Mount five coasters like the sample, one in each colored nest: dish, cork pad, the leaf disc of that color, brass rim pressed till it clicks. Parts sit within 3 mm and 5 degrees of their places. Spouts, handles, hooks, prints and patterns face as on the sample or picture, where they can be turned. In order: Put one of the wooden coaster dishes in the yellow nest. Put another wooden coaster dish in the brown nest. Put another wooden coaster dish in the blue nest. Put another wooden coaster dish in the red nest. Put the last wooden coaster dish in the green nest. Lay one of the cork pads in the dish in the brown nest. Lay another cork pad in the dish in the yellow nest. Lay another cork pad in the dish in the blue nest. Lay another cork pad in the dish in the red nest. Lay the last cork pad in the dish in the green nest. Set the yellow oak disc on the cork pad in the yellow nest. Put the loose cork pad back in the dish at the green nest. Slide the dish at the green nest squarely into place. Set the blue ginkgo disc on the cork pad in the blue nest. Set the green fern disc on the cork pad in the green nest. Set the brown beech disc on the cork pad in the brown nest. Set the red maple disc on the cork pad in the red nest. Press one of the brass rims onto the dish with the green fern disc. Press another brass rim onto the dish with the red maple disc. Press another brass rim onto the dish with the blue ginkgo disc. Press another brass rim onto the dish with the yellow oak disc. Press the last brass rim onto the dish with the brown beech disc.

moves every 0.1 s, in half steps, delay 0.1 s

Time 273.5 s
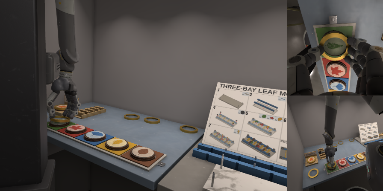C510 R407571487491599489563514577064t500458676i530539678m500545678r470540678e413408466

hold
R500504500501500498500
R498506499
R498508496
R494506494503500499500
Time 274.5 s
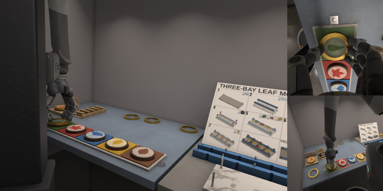C510 R405575485500600499563501577064t500459676i530539678m500546678r470541678e405409466

R501504498
hold
hold
R500510500
R500518500
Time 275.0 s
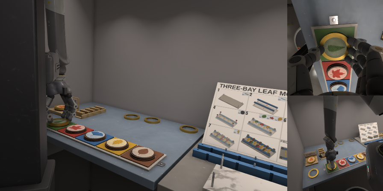C510 R405575485500600500563500577064t500458676i530539678m500546678r470541678e404409466

R500524500
R501528498
R499530497
R499530497
hold
hold
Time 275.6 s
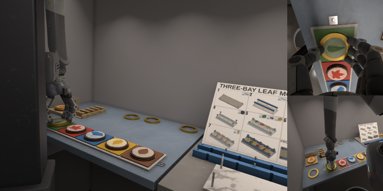C510 R405576485500600501563499577064t500458675i530539678m500546677r470541678e404409466

R501522498
R499514497
R499506497
R501498498
R502494501
R503490502
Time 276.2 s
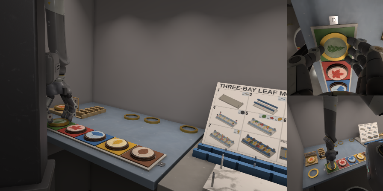C510 R405575485500600500563500577064t500458676i530539678m500546678r470541678e404409465

hold
hold
hold
R500504500500502500500
R498510499500504500500t500518496
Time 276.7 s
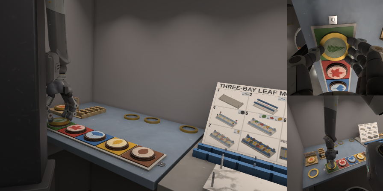C510 R405574485500600500564500577064t500458676i530539678m500546678r470541678e405408465

Rt500512498i500497499m500490499r500495499
R499498502t500500499i500504500m500497500r500503500
Rt500491500i500509500m500503500r500508500
R499494502t500490500i500510500r500509500
R496484502500502500500t500490501m500504500r500506500
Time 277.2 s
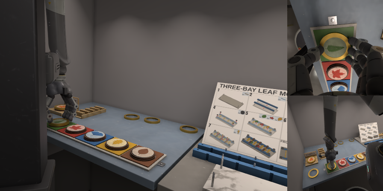C510 R405575485500600500565500576071t500453675i530546678m500547678r470546678e404408465

R489476505500506500500t500495500m500502500
R466480518500518500500t500498500
R439490536500530500500
R417498552498542499500
R404500561500548500500
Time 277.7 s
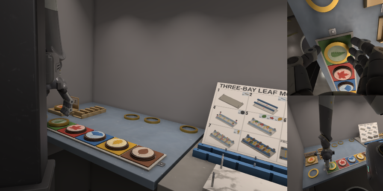C510 R393571493500600500580500560077t500448676i530549678m500549678r470549678e391408462

R397500563500550500500
R401502561500550500500
R417510552501542498500
R438522538503530499500
R467530521502518501500
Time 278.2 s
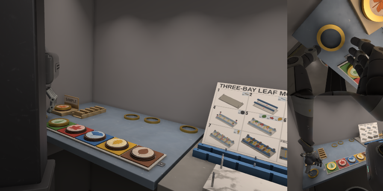C510 R369573508500600500598500522077t500448676i530549678m500549678r470549678e367418459

R489530509
R499518502
hold
hold
hold
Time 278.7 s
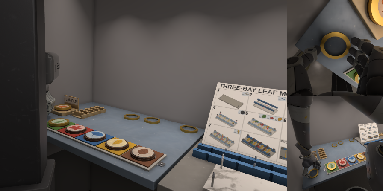C510 R367577509500600500598500519077t500448676i530549678m500549678r470549678e366421461

R502508501
R502514501t500504500i500496500m500496500r500496500
R500514500t500505500i500498500m500498500r500498500
R500510500t500503500i500497500m500497500r500497500
Rt500510500i500490500m500490500r500490500
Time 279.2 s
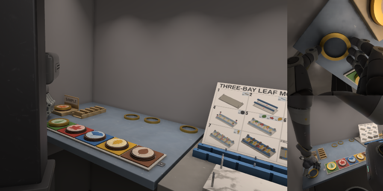C510 R367579509500600500598500519072t500452676i530547678m500547678r470547678e366423462

Rt500504500i500498500m500498500r500498500
Rt500512498i500494499m500493499r500494499
Rt500519496i500491499m500487499r500491499
Rt500520496i500490499m500486499r500490499
R501502498r500491499
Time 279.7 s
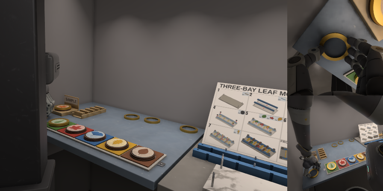C510 R367579509500600500598500519064t500458675i530539678m500545678r470540678e365423462

R502488497i500493499
R506470494e517472490
R524452485
R548448472499502504500
R578466456498502506500
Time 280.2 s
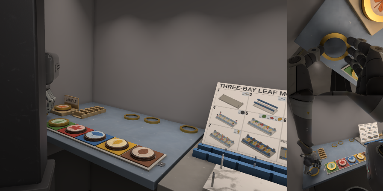C510 R373570505499600500598501518064t500458675i530538678m500545678r470540678e372414459

R598488443498500506500
R602498441498500506500
R597500442498500506500
R594500443497500505500e598482508
R595500445497500505500e585486502
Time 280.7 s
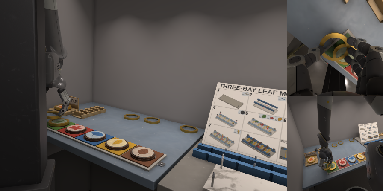C510 R399569490493600499598507518064t500458675i530538678m500545678r470540678e400405462

R597500442498500506500e583490498
R603500439498500506500e587492496
R603500439497500505500e588494491
R597500442497500505500e591496487
R575504454499500504500e578502488
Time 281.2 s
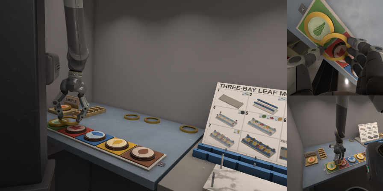C510 R427569473488599498598512518064t500458675i530538678m500545678r470540678e425403459

R545512472499500502500
R519516489
hold
R500502500500500500500
hold
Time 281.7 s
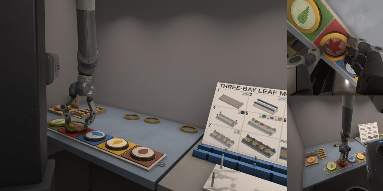C510 R433571469486599497597514518064t500458675i530539678m500545678r470540678e433405459

hold
hold
R498502499
R498506499
R498508499
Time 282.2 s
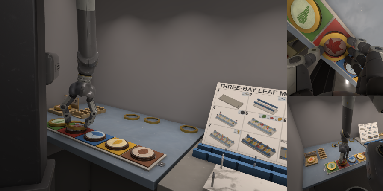C510 R433572469487599497597514518064t500458675i530539678m500545678r470540678e434406460

R491508499502500497500
R487506498503500492500
R488506497503500485500
R489508498503500478500
R494508498503500485500
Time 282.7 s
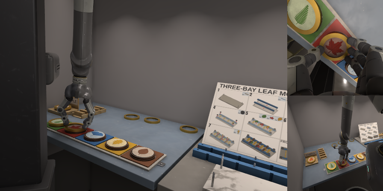C510 R430574469498600499598502518064t500458675i530539678m500546678r470541678e434407461

R498506499
R501504498500500500500
hold
hold
R498512499
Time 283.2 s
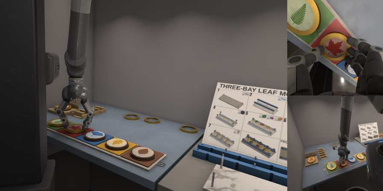C510 R430575469501600500598499518064t500458675i530539678m500546678r470541678e435407461

R498518499
R500524500
R499530502
R498530499
R498532499
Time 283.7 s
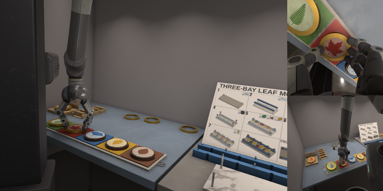C510 R430576469501600501598499518064t500458675i530539677m500546678r470541678e438408461

hold
R500530500
R500522500
R500514500
R500506500
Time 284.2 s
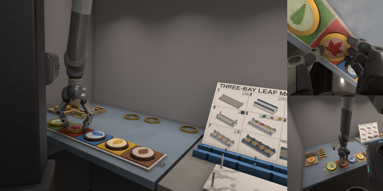C510 R430576469501600501598499518064t500458675i530539677m500546678r470541678e437408461

R500498500
R500494500
R503492499
R503492499
hold
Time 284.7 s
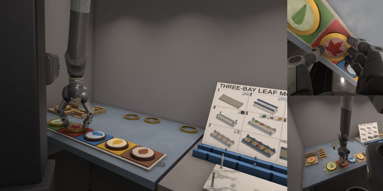C510 R431574469500600500598500518064t500458675i530539678m500546678r470541678e434406460

hold
hold
R499506502
R499510502m500486498
Rt500512498i500497499m500490499r500495499
R502500501t500499500i500505500m500498500r500503500
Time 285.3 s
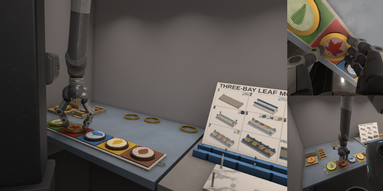C510 R431575469500600500598500518064t500458675i530539678m500546678r470541678e435407461

R502498501t500491500i500510500m500503500r500508500
R500494500t500490501m500504500r500509500
R502486501t500490500i500507500
R507478507500498500500t500495500m500502500r500503500
R523482527500492500500t500498500
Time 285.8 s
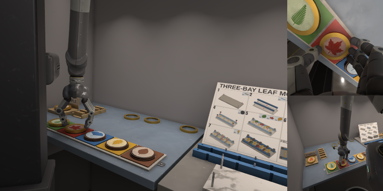C510 R431573469500600500598500519076t500449676i530548678m500549678r470549678e429405460

R541488550500486500500
R558496571500480500500
R568500582500476500500
R573500585498474499500t500501500
R575500586499476497500
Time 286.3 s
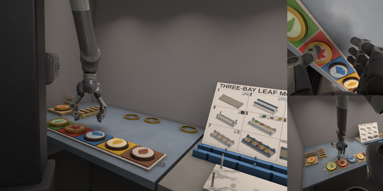C510 R446571486499600500594501535077t500448676i530549678m500549678r470549678e419410466

R572500587501476498500
R575500586503476499500
R575500586503476499500
R572500587501476498500
R572500587501476498500
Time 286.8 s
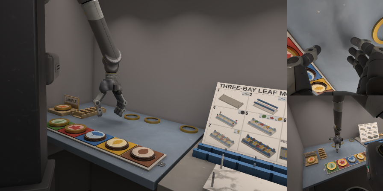C510 R466570510500600500582500557077t500449676i530549678m500549678r470549678e425421474

R572500587500476500500
R573500585502476501500e539560524
R570502583503476499500
R557512570503480499500
R542524552503486499500
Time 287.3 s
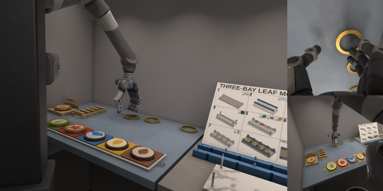C510 R486571534499600499567501574077t500449676i530549678m500549678r470549678e436438481

R524530528503492499500
R509528511
R501516503
hold
R500498500501500498500
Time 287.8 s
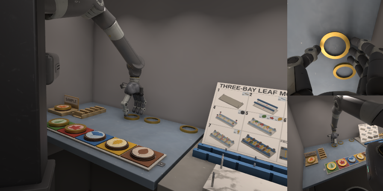C510 R491577539499600500563501577077t500449676i530549678m500549678r470549678e440446482

hold
hold
R500506500
R500512500t500504500i500496500m500496500r500496500
R500514500t500505500i500497500m500498500r500498500
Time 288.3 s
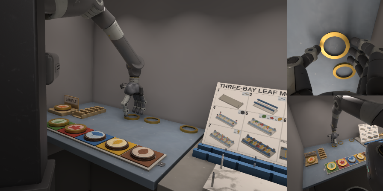C510 R491578539500600500563500577077t500449676i530549678m500549678r470549678e440446482

R500510500t500503500i500497500m500497500r500497500
R500506500t500510500i500490500m500490500r500490500
Rt500504500i500498500m500498500r500498500
Rt500512498i500494499m500493499r500494499
Rt500520496i500491499m500488498r500491498
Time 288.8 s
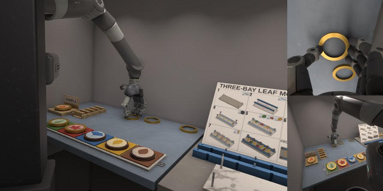C510 R491579539500600500563500577066t500456676i530542678m500545678r470542678e440447482

Rt500521495i500490498m500486498r500490498
R500502500i500493499
R498490499i500493499
R497474493
R493454481t500519496
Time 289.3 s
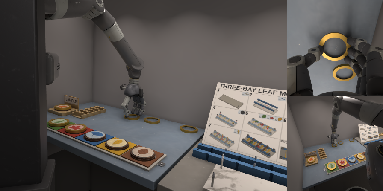C510 R490578539500600500563500577064t500458675i530539678m500545678r470539677e439445482

R485448461499500502500
R474462434496500502500
R464484411495500504500
R460496398495500504500
R461498394495500504500
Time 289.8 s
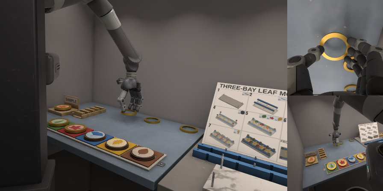C510 R484569522498600498563502577064t500458675i530539678m500545678r470539677e436427475

R461498394495500504500
R461500394495500504500
R459500396493500503500
R459500396492500504500
R459500396
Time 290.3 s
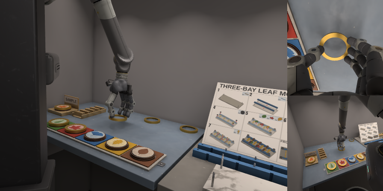C510 R472569493496600495563507577064t500458675i530539678m500545678r470539677e436413466

R461500394495500504500
R461498394494500506500
R462500399
R465500409495500504500
R470502422
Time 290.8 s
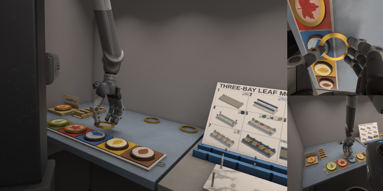C510 R461569464493599491563511577064t500458675i530539678m500545678r470539677e441405457

R480510451496500502500
R492514476
R497510493
hold
hold
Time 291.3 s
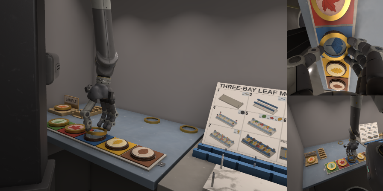C510 R457571454491599489562514577064t500458675i530539678m500545678r470539677e444406456

R500502500
R500504500501500498500
R498506499
R498508496
R494508494501500498500
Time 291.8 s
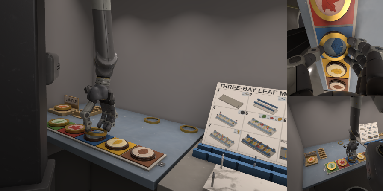C510 R457572454492599490563513577064t500458675i530539678m500545678r470539677e446407456

R493506493505500496500
R494506491512500493500
R495506489515500488500
R497506493514500490500
R497506501508500496500
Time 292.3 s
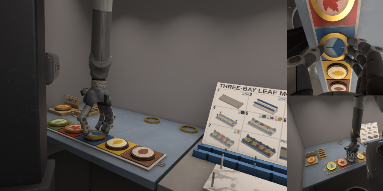C510 R456575452499600498563502578064t500458676i530539678m500546678r470540677e457407448

hold
hold
R500504500
hold
hold
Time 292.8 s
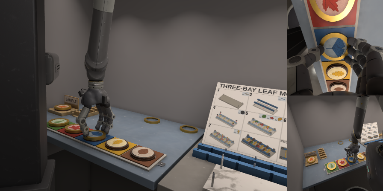C510 R456575452500600500563499578064t500458676i530539678m500546678r470540677e459407447

R500510500
R500518500
R500524500
R500528500
R500530500
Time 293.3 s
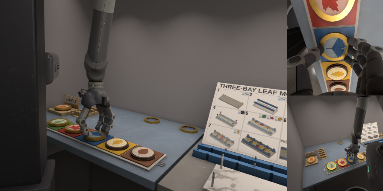C510 R456576452501600501563499578064t500458675i530539678m500546678r470540677e460408447

R500530500
hold
hold
R500522500
R500514500
R500506500
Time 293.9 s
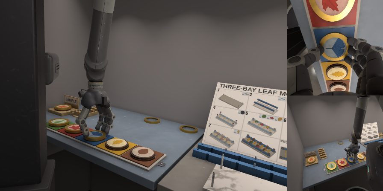C510 R456576452501600501563499578064t500458675i530539678m500546677r470540677e460408447

R500498500
R502494501
R502490504
hold
hold
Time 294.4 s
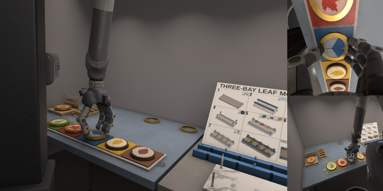C510 R456574453500600500563500578064t500458675i530539678m500546678r470540677e458406447

hold
R498504499500496500500
R498510499500494500500t500518496m500486498r500492499
R498506499500496500500t500512498i500497499m500490499r500496500
R500498500t500499500i500504500m500497500r500503501
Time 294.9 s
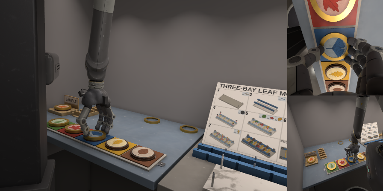C510 R456575453500600500561500579064t500458675i530539678m500546678r470540677e459407447

R500498500t500492500i500509500m500503500r500509500
R502494501t500490500i500510500m500503500r500510500
R503484502500498500500t500490500i500507500m500504500r500507500
R508476510500492500500t500495500m500502500
R525482531500482500500
